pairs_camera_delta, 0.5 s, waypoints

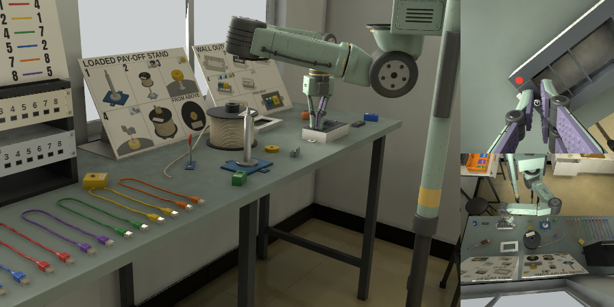R 270 -97 1636, -2 95 31, 98 -4 20, 7. Base. Camera 464, 1 -95 -31

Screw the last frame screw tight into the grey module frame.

position x=+7 y=+3 z=-2 rotation rx=-1.0 ry=+66.1 rz=+21.4 grip=-7 | base forward=+0 left=+0 turn_left=+0.0
